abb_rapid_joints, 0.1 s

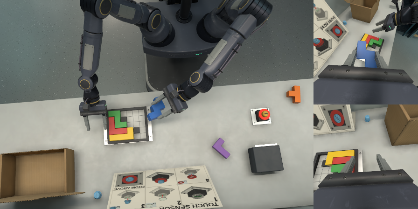R joints 38 21 3 101 63 16 80, 546 -466 78, 76 0 -64, 0 -100 0, 65. L joints -33 40 2 84 29 28 117, 517 -189 196, 28 -75 -60, -94 -33 -3, 55. Torso joints 405. Base. Camera 767 -213 1309, -24 2 -97, 9 100 0
T_ROB_R: MoveAbsJ [38.1,20.8,3.1,100.7,62.9,16.2,79.9], vmax, fine, tool0;
T_ROB_R: g_MoveTo 65.4;
T_ROB_L: MoveAbsJ [-33.1,39.6,2.0,83.9,29.3,27.8,116.9], vmax, fine, tool0;
T_ROB_L: g_MoveTo 54.6;
Set_torso [405.5];
Set_base [0.0,0.0,0.0];

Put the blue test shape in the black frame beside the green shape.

T_ROB_L: MoveAbsJ [-36.7,48.1,-0.5,74.2,25.0,36.4,118.0], vmax, fine, tool0;
T_ROB_L: g_MoveTo 44.6;
